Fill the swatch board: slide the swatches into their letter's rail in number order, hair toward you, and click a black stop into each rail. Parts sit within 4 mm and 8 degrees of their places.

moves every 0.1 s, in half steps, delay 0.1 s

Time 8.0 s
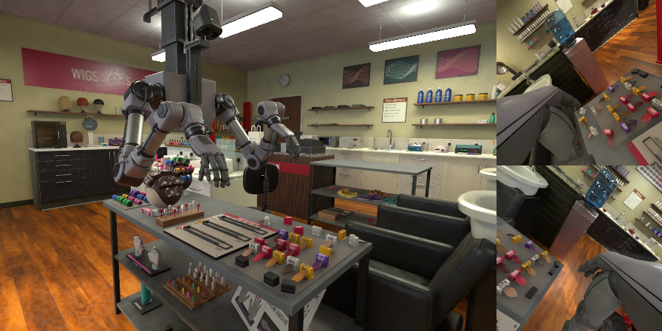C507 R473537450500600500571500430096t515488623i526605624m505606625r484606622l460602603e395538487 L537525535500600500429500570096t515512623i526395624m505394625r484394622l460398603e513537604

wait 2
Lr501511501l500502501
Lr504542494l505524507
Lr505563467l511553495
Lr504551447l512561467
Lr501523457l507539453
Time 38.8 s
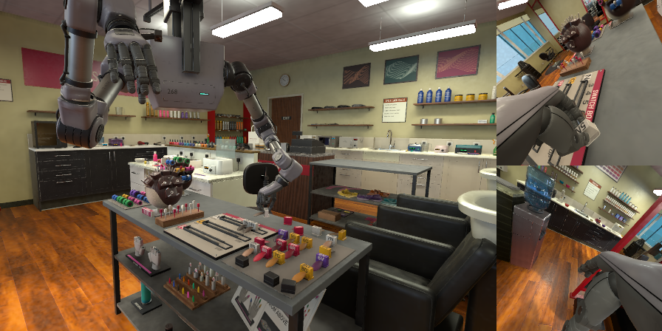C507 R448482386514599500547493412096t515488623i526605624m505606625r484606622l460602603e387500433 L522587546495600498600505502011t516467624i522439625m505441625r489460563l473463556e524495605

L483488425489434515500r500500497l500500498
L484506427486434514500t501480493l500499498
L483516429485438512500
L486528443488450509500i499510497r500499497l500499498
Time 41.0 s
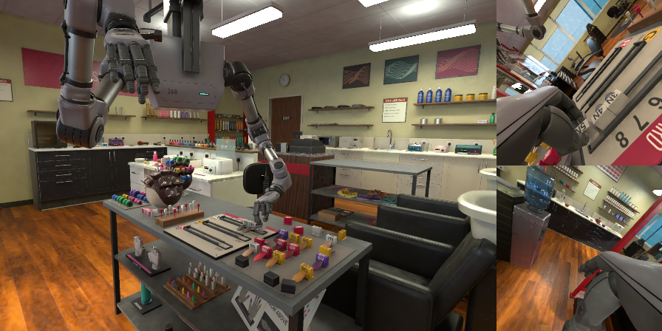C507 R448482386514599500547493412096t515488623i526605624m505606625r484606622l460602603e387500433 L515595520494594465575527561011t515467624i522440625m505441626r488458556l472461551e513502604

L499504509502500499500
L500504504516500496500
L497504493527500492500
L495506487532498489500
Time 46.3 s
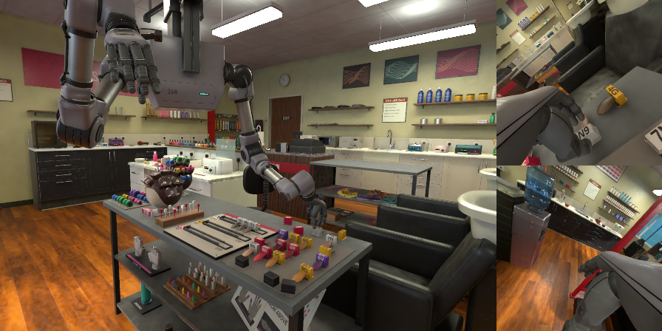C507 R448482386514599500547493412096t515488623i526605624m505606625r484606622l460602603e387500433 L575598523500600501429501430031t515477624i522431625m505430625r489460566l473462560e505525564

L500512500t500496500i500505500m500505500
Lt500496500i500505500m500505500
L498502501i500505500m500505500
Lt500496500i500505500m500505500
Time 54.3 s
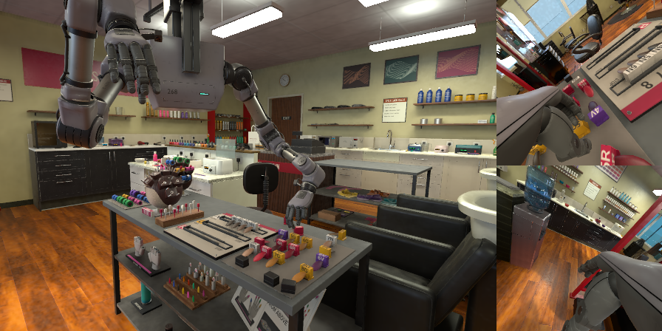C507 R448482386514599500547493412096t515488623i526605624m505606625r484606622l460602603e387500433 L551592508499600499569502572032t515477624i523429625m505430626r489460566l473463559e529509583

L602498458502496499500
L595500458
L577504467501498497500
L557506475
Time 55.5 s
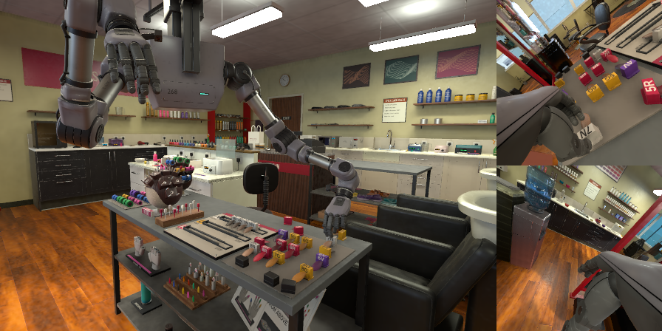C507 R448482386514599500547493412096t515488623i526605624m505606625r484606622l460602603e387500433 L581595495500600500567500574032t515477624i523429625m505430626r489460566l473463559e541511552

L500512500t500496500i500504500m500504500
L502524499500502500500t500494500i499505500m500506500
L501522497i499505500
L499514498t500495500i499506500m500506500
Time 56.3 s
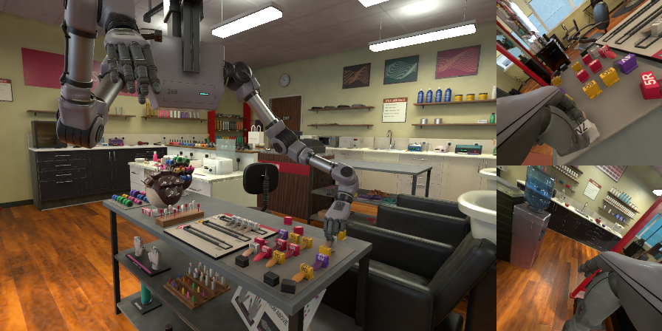C507 R448482386514599500547493412096t515488623i526605624m505606625r484606622l460602603e387500433 L581599495500600500567500574014t515469625i522439626m505440626r489460566l473463559e541511548

Lt501491497i500504498m500504497r500500499
L499498503t502483494i499507497m500507496r500500497l500500498
L489486504498500501500t502478493i499509497m500509496
L475470512496500501500t502480493i499510497r500500497l500500497
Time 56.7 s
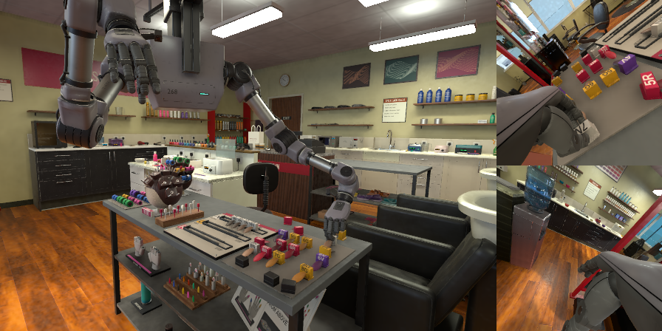C507 R448482386514599500547493412096t515488623i526605624m505606625r484606622l460602603e387500433 L581598495500600500567500574012t515468624i522440625m505441625r489460564l473463558e541511548

L448454525494502502500m500510496r500500497
L423446533493502503500i499511496m500510495l500500498
L405454537489502504500r500500497l500500498
L401468537488502507500
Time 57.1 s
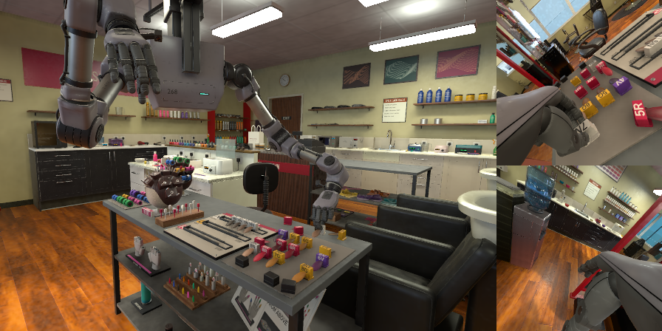C507 R448482386514599500547493412096t515488623i526605624m505606625r484606622l460602603e387500433 L568588500499600495568504573011t515467624i522440625m505441625r489460561l473463555e538510569

L399484538488502507500r500499497l500499498
L401496539488502507500
L400502540488502507500
L403502538490502506500r500499498l500499498
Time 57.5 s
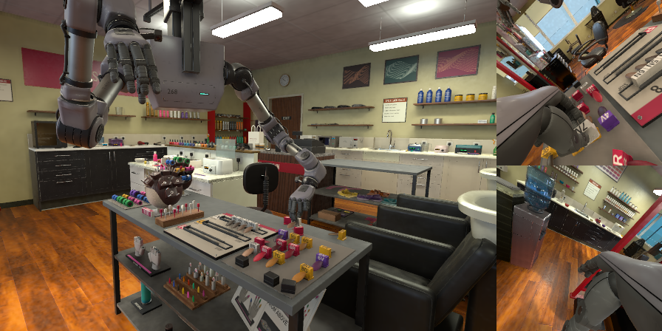C507 R448482386514599500547493412096t515488623i526605624m505606625r484606622l460602603e387500433 L547585508495599487569513571011t515467624i522441625m505441625r488459558l473462553e534502589

L400502540490502506500
L406506539489502504500
L413516536489504504500
L426526529491502506500m500509496r500499500l500499499
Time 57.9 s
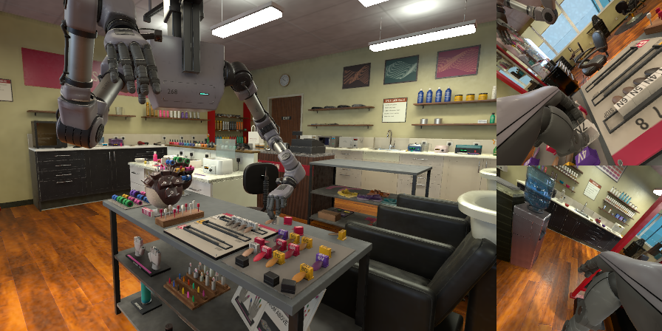C507 R448482386514599500547493412096t515488623i526605624m505606625r484606622l460602603e387500433 L526586516492597479570521569011t515467624i522441625m505441625r488458556l473461552e525498601

L447530519495502504500
L468526512496502501500
L487518505
L497510503
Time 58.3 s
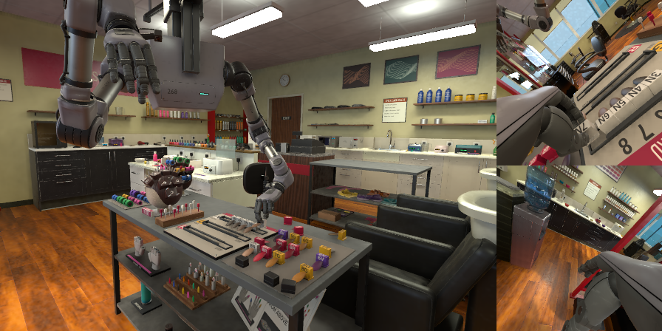C507 R448482386514599500547493412096t515488623i526605624m505606625r484606622l460602603e387500433 L515592520490596475570525567011t515467624i522441625m505441625r488457556l472460551e515501604

hold
hold
L501512497499506498500
L501520497499512496500
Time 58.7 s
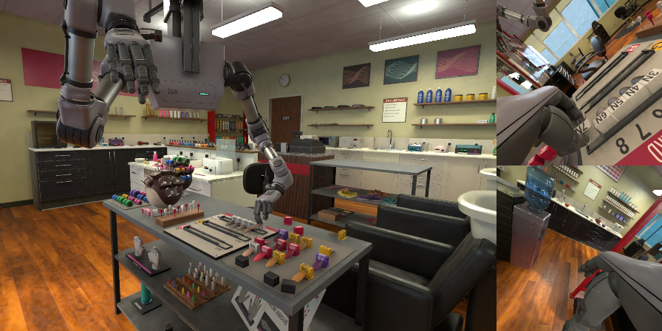C507 R448482386514599500547493412096t515488623i526605624m505606625r484606622l460602603e387500433 L515593520489596475570525567011t515467624i522441625m505441625r488457556l472460551e514502604

L501516504
L502506510503502497500
L500504504515500494500
L495506493527500492500
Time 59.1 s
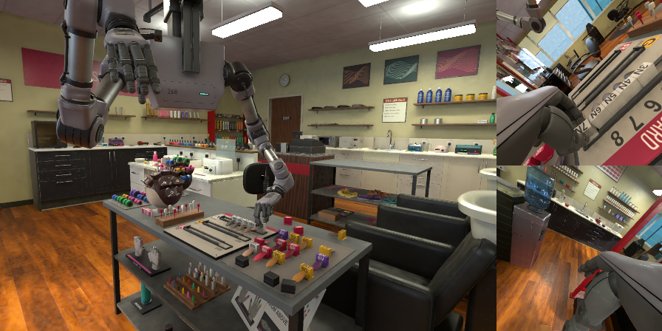C507 R448482386514599500547493412096t515488623i526605624m505606625r484606622l460602603e387500433 L515596521491597477574522563011t515467624i522440625m505441625r488457556l472460551e512504602

L494508490533498491500
L493508492530498490500
L487506501520498492500
L482502514
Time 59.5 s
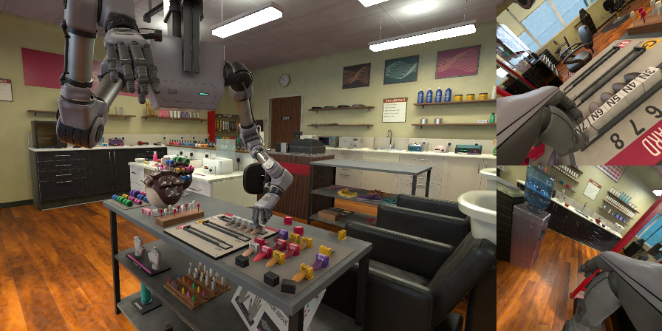C507 R448482386514599500547493412096t515488623i526605624m505606625r484606622l460602603e387500433 L514597519497600498574504567011t515467624i522440625m505441625r488457556l472460551e503511597

L477502524
L474502526
L475502525
L478502521
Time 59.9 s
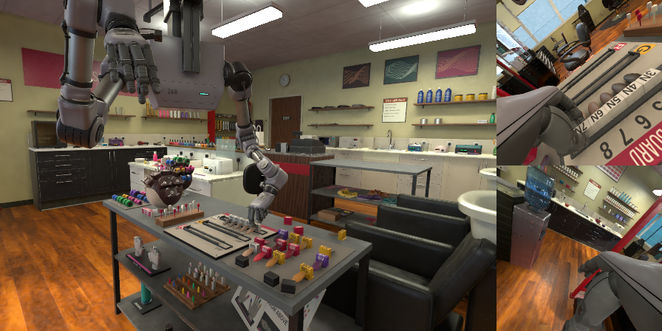C507 R448482386514599500547493412096t515488623i526605624m505606625r484606622l460602603e387500433 L509597524498600500574502567011t515467624i522440625m505441625r488457556l472460551e498510599

hold
L495502504
hold
hold
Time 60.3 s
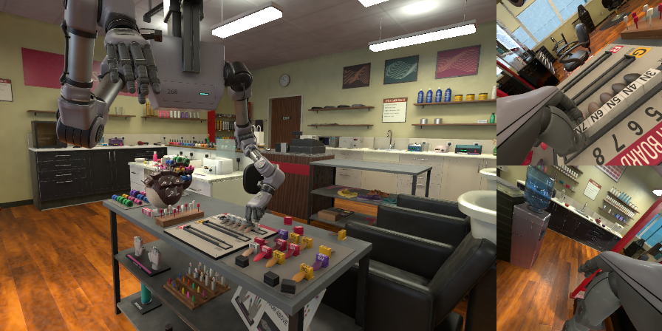C507 R448482386514599500547493412096t515488623i526605624m505606625r484606622l460602603e387500433 L507597526498600500574502567011t515467624i522440625m505441625r488457556l472460551e495509601

L500500500t501486495i499508497m500507497
L500498500t500495499i500503499m500502499
L500490500t500501500i500499500m500499500
L499478498
L500472489i500499500m500499500
L500476474t500500499i500499500
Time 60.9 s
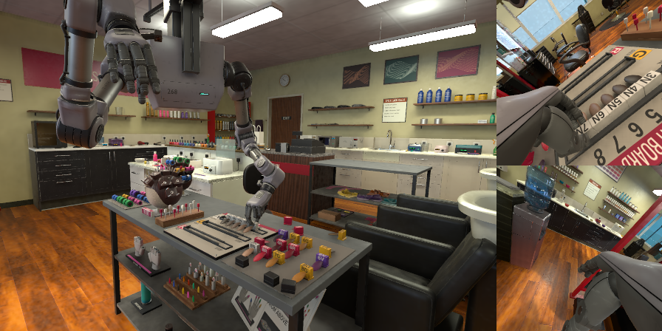C507 R448482386514599500547493412096t515488623i526605624m505606625r484606622l460602603e387500433 L507595526498600500574502567015t515469624i522439625m505440626r488457556l472460551e496508602

L499486442500498500500t500503500i500496500m500495500r500501503l500501503
L497496415500496500500t500507500i501493500m500492500r500501505l500501504
L496500396500494500500t500508501i501492500m500491500r500501505l500501505
L498500391501494497500t500505501r500501506l500501505
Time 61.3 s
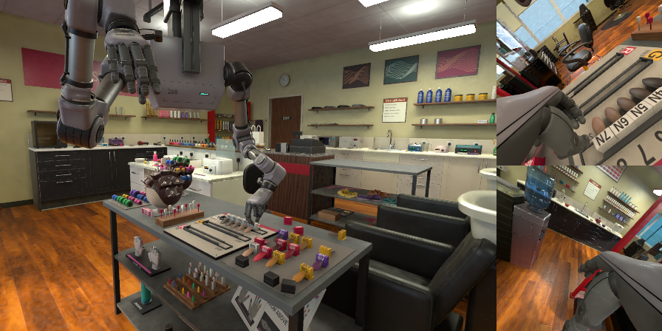C507 R448483386514599500547493412096t515488623i526605624m505606625r484606622l460602603e387500433 L507592515498600500573502568021t515471624i522436625m505436625r488458558l473461553e492514595

L499500389501494497500r500501505l500501504
L497500389501494497500r500501504l500501503
L498502402
L497506417499496498500l500500501
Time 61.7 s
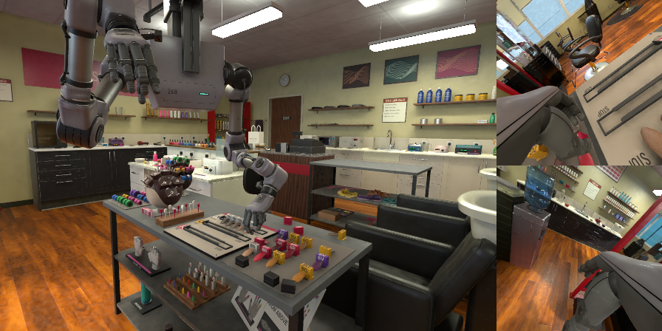C507 R448482386514599499547493412096t515488623i526605624m505606625r484606622l460602603e387500433 L507592491499600500570500572032t515477625i523430625m505430625r489460565l473462558e483525571

L500510440
L501512463
L500510485
L500506496
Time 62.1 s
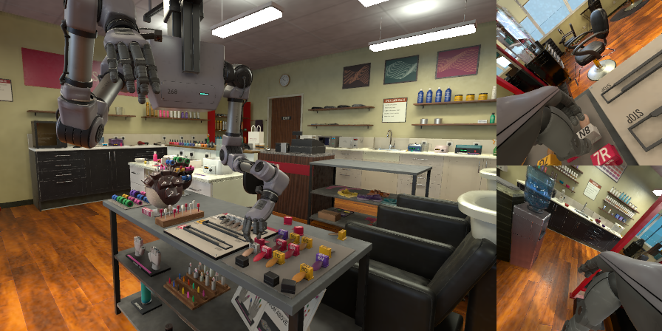C507 R448482386514599500547493412096t515488623i526605624m505606625r484606622l460602603e387500433 L506594478500600500569500573032t515476625i523430625m505430625r489460566l473462559e481528557

hold
hold
hold
L500514500t500495500i500503500m500504500
L499526498t500493500i500505500m500505500
